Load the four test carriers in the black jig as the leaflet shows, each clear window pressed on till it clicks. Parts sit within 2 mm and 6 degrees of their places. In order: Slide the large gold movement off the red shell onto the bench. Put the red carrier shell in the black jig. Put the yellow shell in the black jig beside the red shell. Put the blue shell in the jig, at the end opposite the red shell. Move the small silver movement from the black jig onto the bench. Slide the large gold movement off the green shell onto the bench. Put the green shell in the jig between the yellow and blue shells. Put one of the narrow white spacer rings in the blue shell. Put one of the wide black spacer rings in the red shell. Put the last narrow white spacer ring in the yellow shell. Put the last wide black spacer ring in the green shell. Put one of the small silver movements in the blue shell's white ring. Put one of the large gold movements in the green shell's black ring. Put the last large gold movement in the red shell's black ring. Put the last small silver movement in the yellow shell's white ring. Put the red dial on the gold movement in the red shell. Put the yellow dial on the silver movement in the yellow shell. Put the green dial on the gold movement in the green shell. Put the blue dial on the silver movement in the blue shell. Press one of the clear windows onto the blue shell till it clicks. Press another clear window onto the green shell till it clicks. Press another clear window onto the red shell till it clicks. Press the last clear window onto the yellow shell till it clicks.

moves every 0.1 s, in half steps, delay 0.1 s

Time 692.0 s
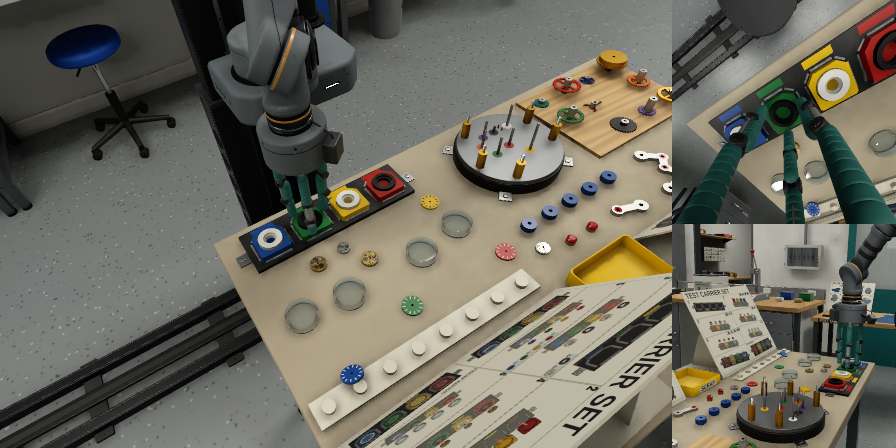C550 R478642377500600501575500566050e472528418

R553484452502500500487
R560498445
R550516454500500500481
R534530469
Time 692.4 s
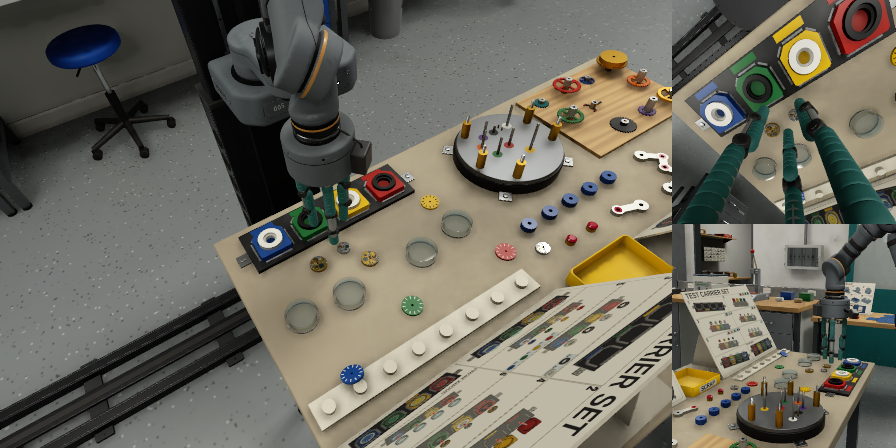C550 R489640366500600502575499566041e477530412

R517528485
hold
R500502500
hold
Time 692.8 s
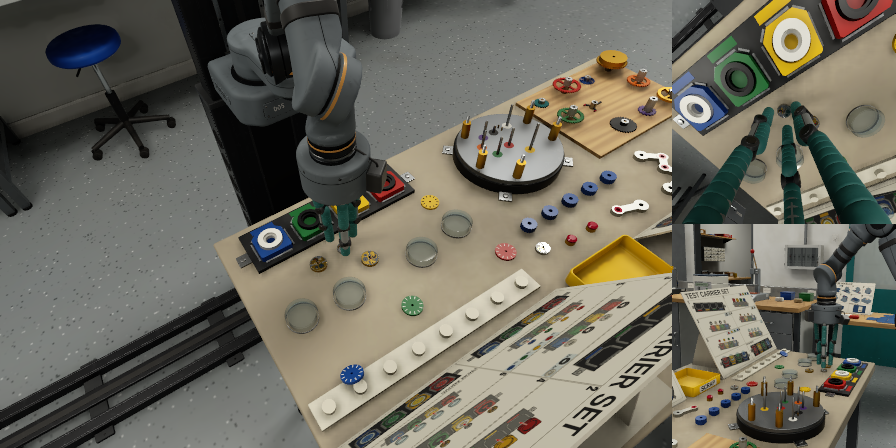C550 R492645363500600501575499566030e481533406

hold
R500510500498504498500
R500520500498508498500
R500522500
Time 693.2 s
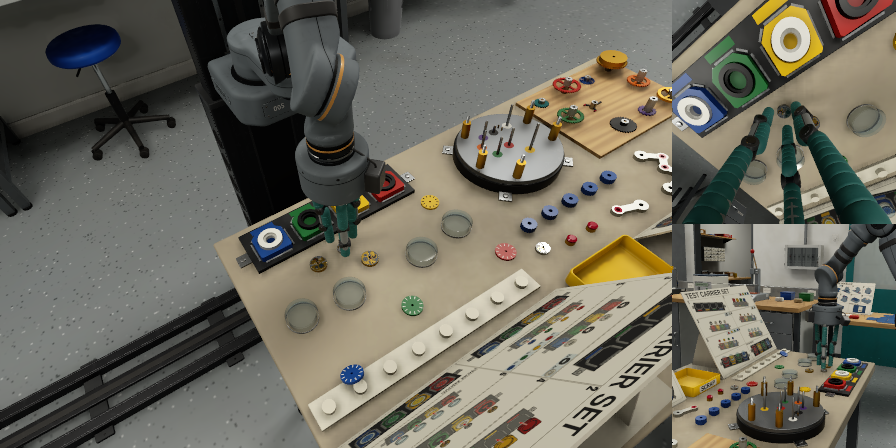C550 R492646363501600500576499565030e480533406

R500516500500502500500
R500508502
R500502500500500500487
R500500500500496500500
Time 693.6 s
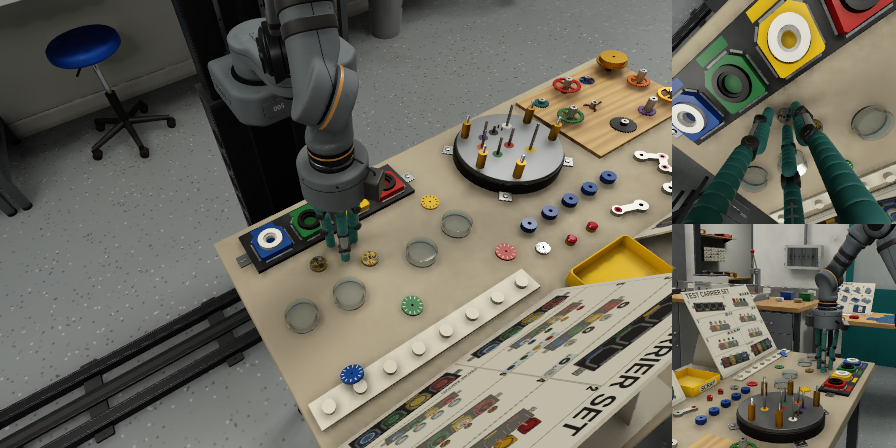C550 R492649364501600501577499563030e481534404

R500500500500494500500
hold
R500500500500498500500
hold
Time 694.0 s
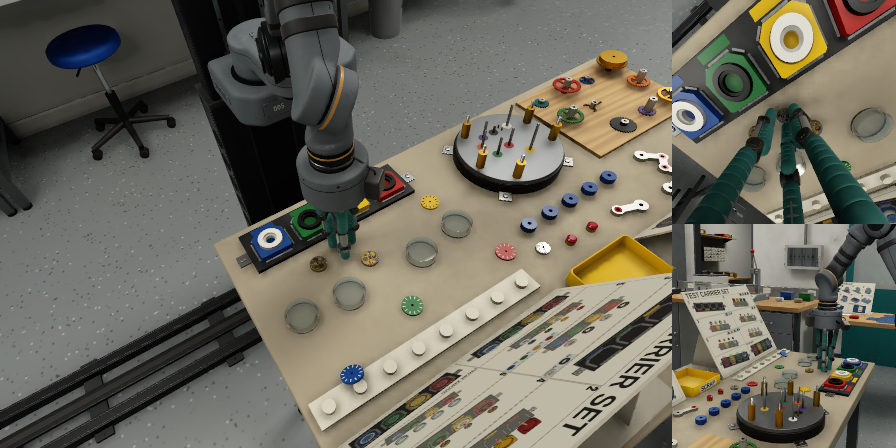C550 R492649364501600501576499565022e481534404

R500500500500500500495
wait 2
R498490500
R494476499
R473458502
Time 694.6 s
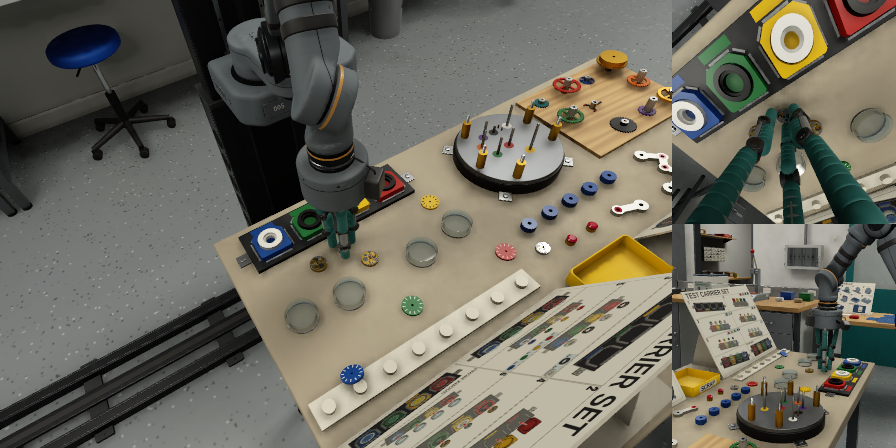C550 R492648364501600501575499566022e481534404

R448450506
R426464508e463484530
R413484510
R411496510
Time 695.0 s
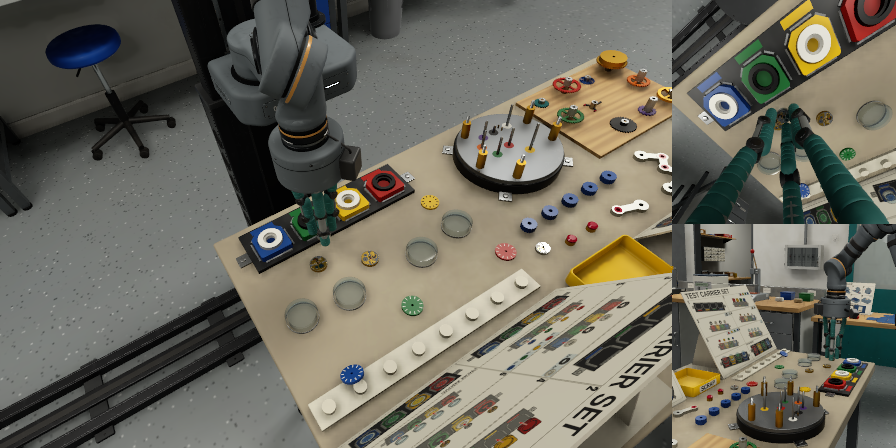C550 R482639364501600500575499566022e474530411

R411500510
R426506508
R446512505
R473510504
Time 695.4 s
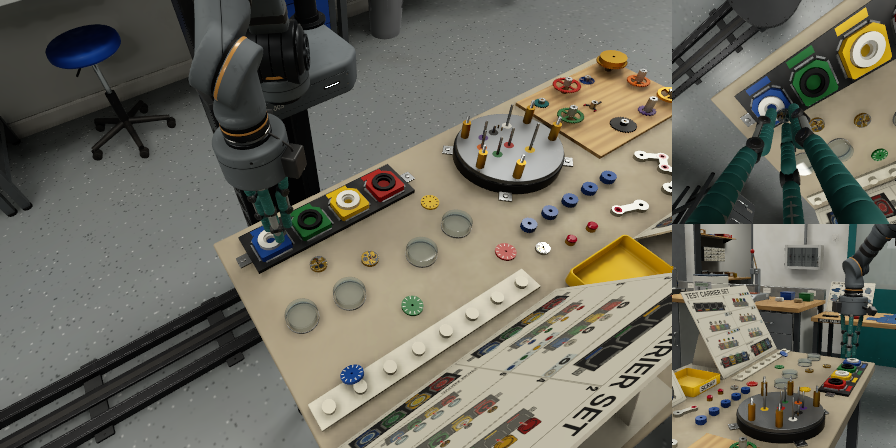C550 R464639366502600500575499566022e465529412

hold
hold
hold
R500504498
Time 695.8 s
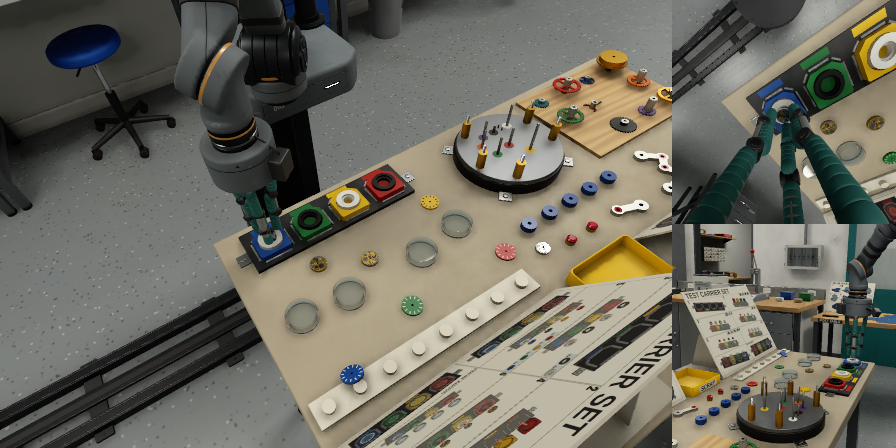C550 R461640367501600501575499566022e463529411

R500508498
R500512498
R502514500
hold
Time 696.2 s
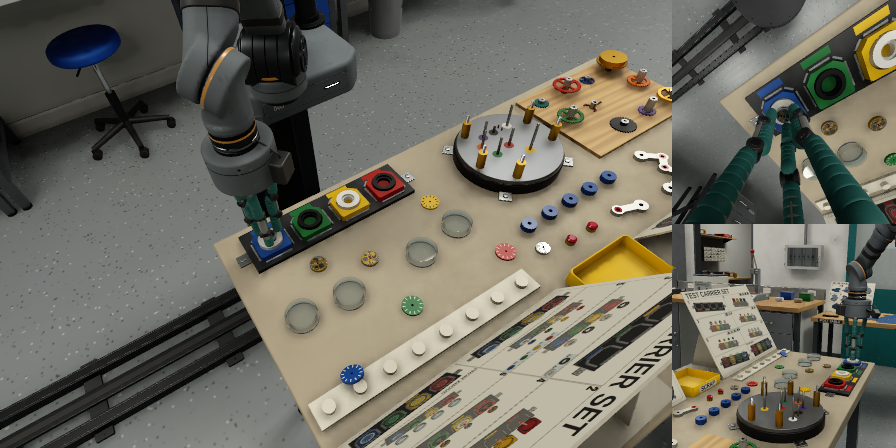C550 R461642366501600501575499566022e463529410

hold
hold
R498500500500500500510
R498500500500500500508
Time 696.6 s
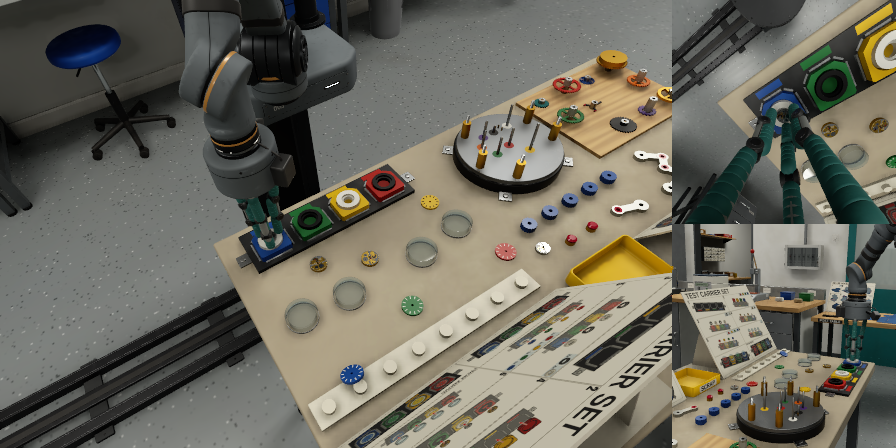C550 R461643367501600501575499566022e463530409

R500500500
hold
R502494500
R502482498
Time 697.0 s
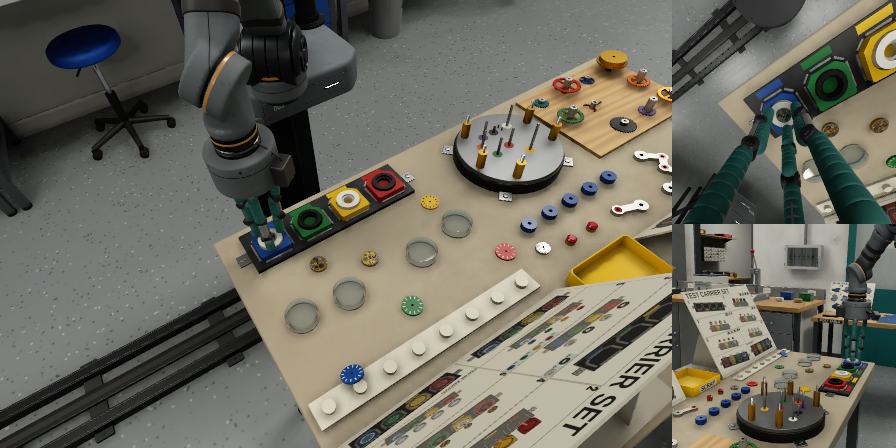C550 R461643367501600501575499566030e463530409

R520474489
R549476474
R573488461500500500505
R582504455
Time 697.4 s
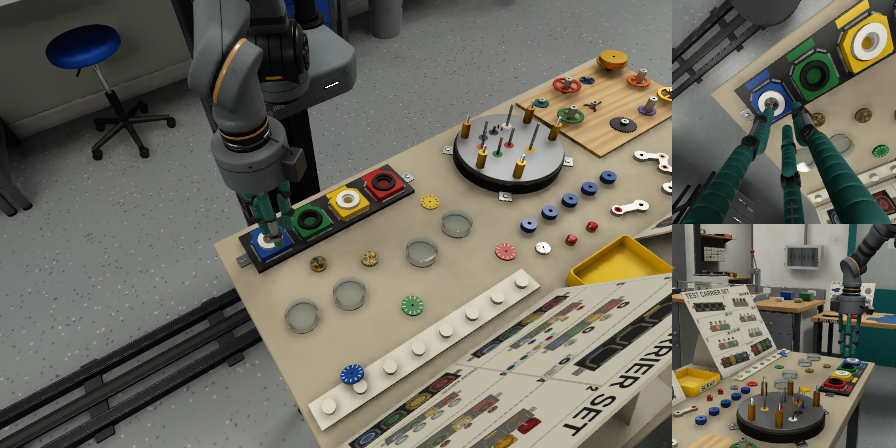C550 R468638363501600501576499566030e466529411

R571520461500498500508
R547534473
R525532486500500498500
R509516495
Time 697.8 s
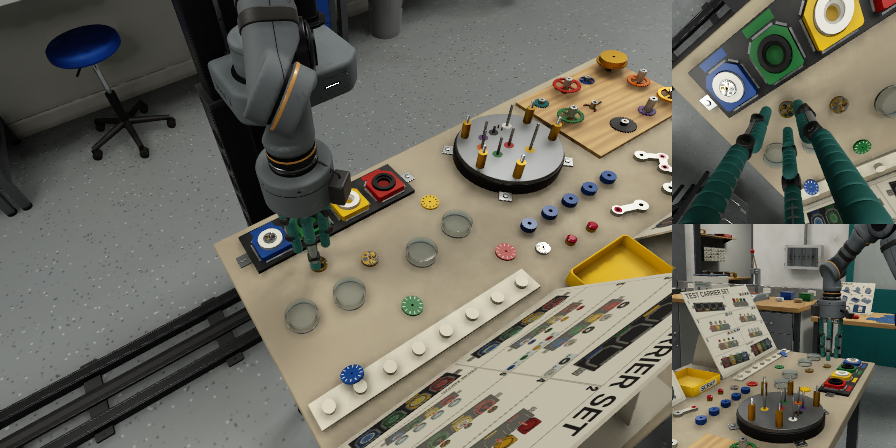C550 R481643356500600502575499566038e474533402

hold
hold
hold
R500512500498504500500
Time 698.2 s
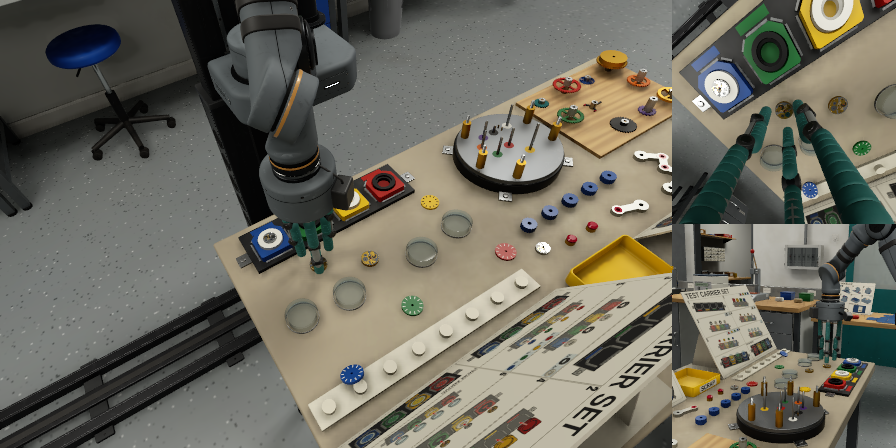C550 R482644356501600501575498566038e474534400

R500524500498508500500
R500524502
R500516500
R500508500
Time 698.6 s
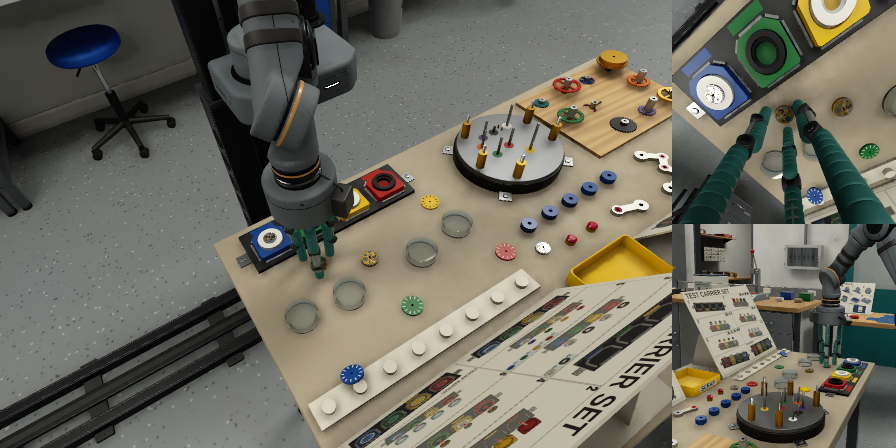C550 R481648356501600501577499563038e475535399

R500504500500500500487
R500500500500496500500
R500500500500492500500
R500500500
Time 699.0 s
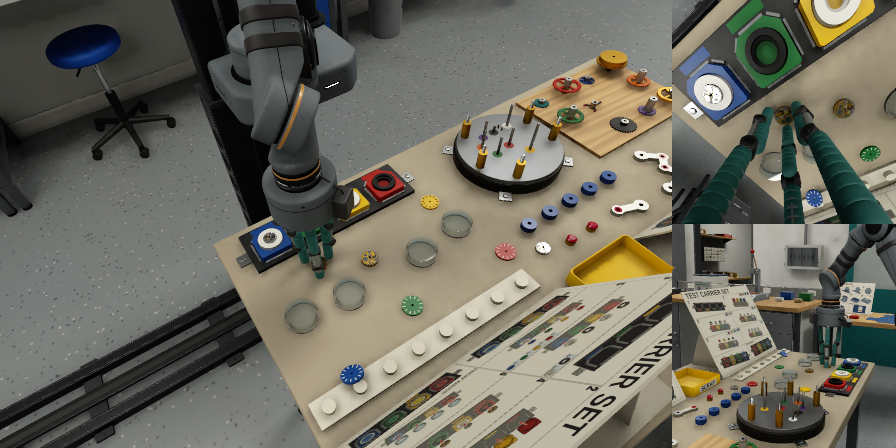C550 R482649356501600501576499565029e475536398

hold
hold
R500500500500500500495
hold
hold
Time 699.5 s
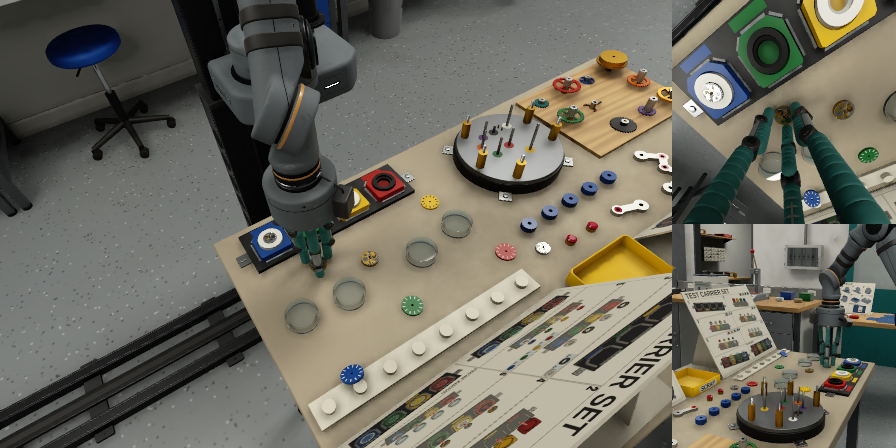C550 R482649356501600501575499566029e475536398

R500490500
R499476506
R495458528
R492450549
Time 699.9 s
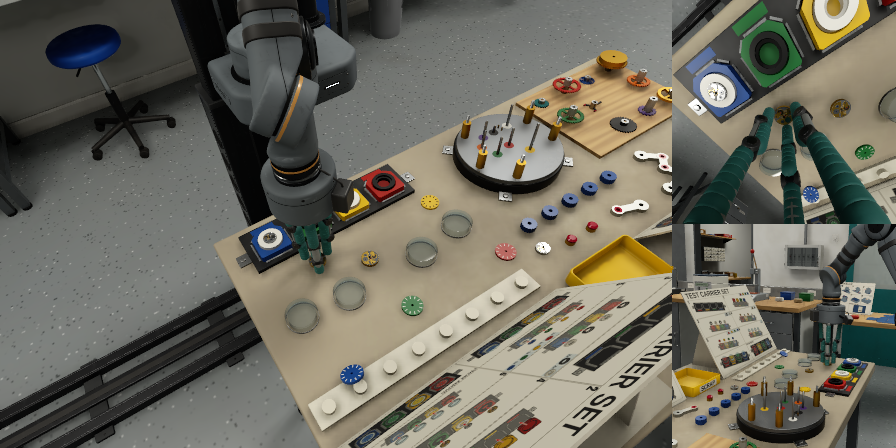C550 R481645357501600500575499566029e474534400

R488464571
R487486581
R489504569
R491512551
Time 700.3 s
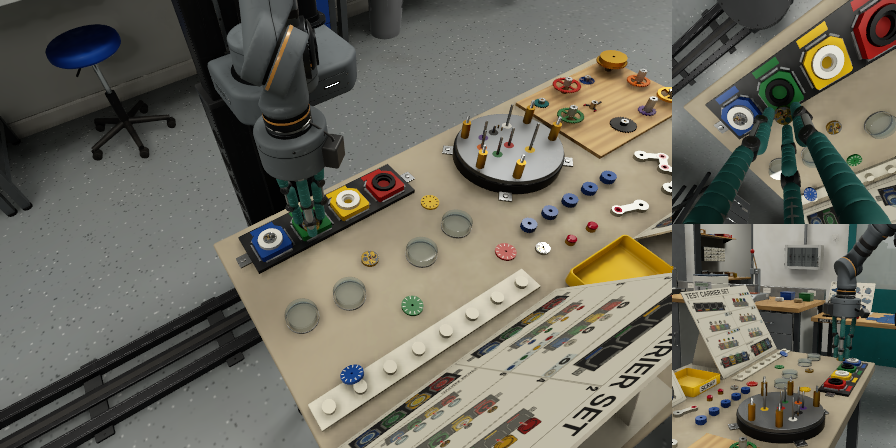C550 R479639372501600499575499566029e472529416

R495510530
hold
hold
hold
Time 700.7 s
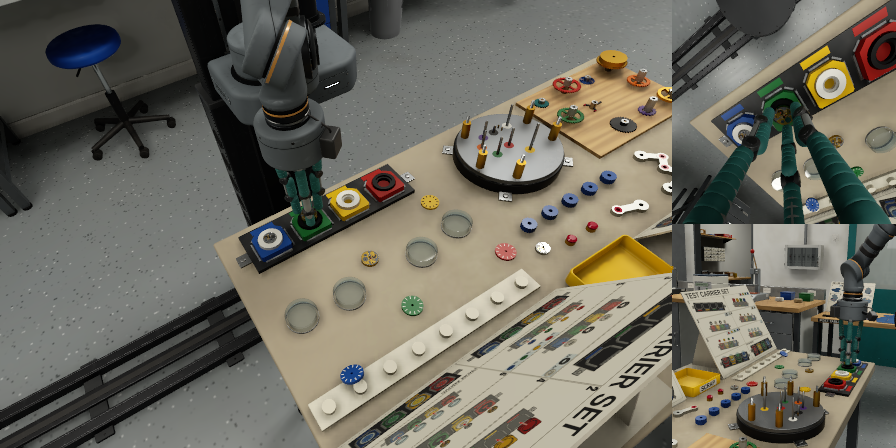C550 R478641377501600501575499566029e472528420

R500504500
R500508502
R500512502
R500512500
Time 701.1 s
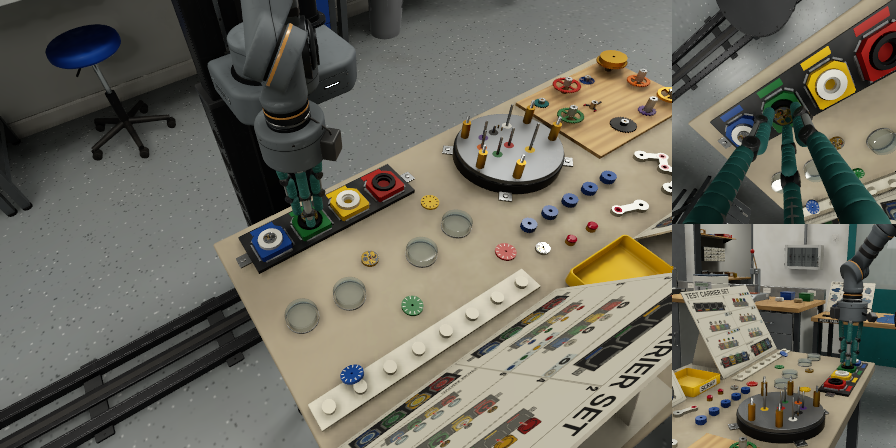C550 R478642377501600501575499566029e472528419

R500508500
hold
hold
R498500500500500500510
R498500500500500500508
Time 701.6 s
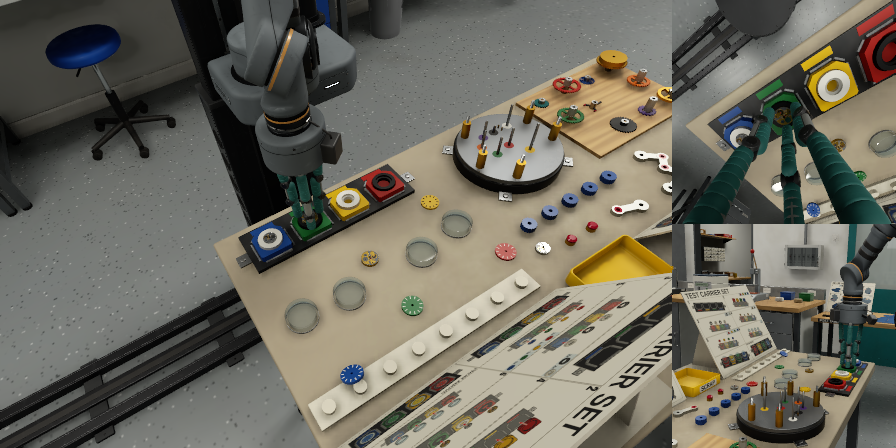C550 R478643377501600501575499566029e472528418

R500500500
hold
R500498500
R500488498
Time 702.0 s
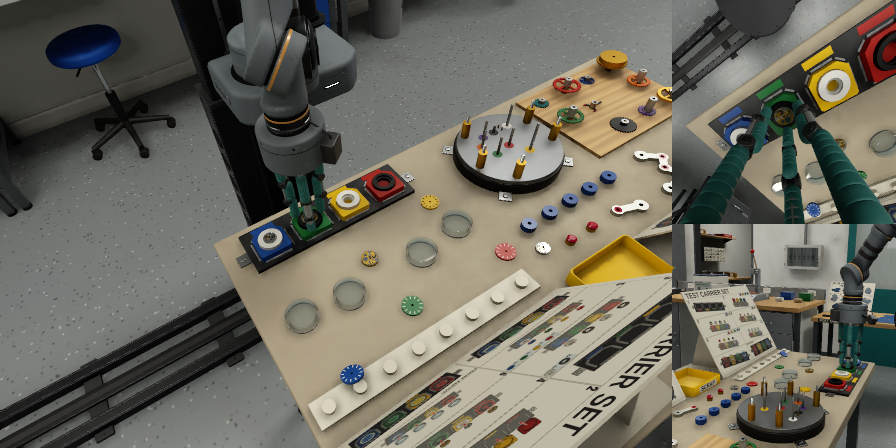C550 R478643377501600501575499566037e472528418

R507478495
R528474478
R553478460
R567494448
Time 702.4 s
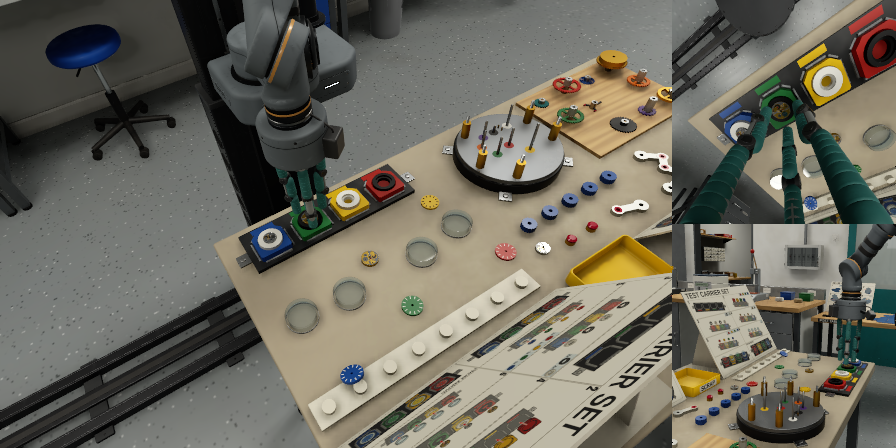C550 R480639375501600500575499566037e473528419

R572508445
R570514445
R567516448
R554524458498500500500
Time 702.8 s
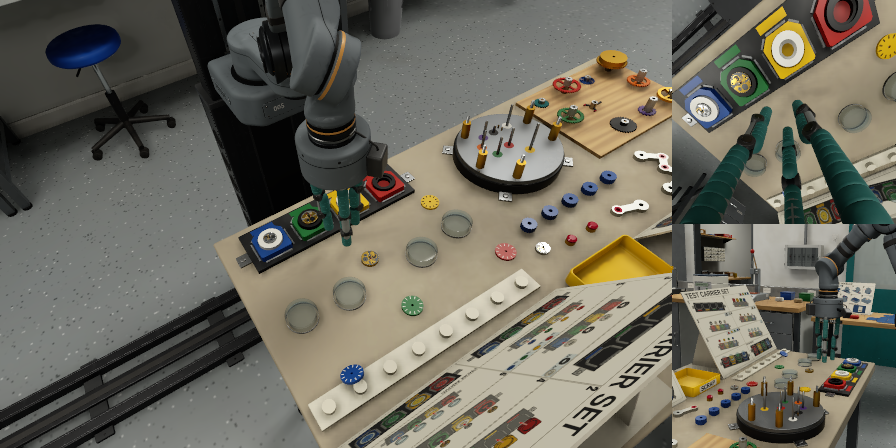C550 R495640364500600502575499566037e481532409

R537528474
R516520487
hold
hold
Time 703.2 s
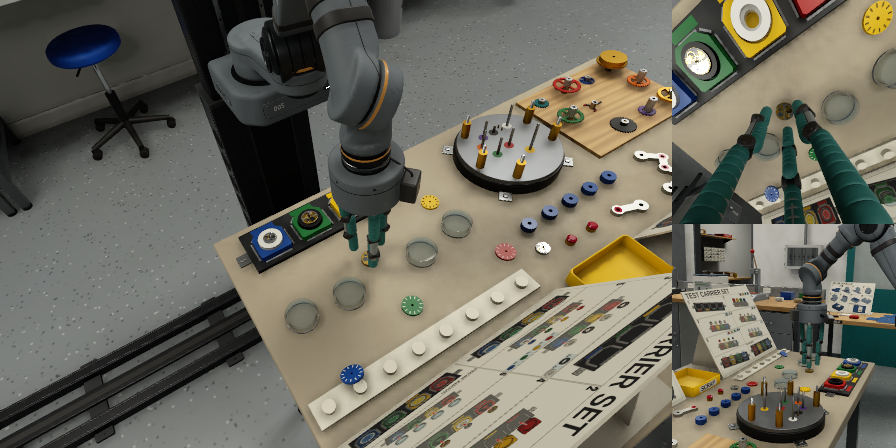C550 R504644358500600502575499566037e487536401

R500500500500500500500
hold
hold
R500510500498504500500
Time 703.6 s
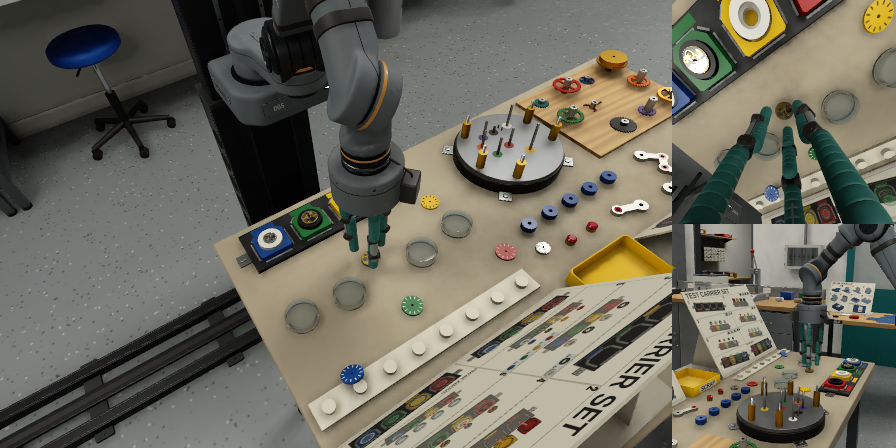C550 R504645357500600501575499566037e487536401

R500518500498508500500
R500520498
R500516498
R500510500
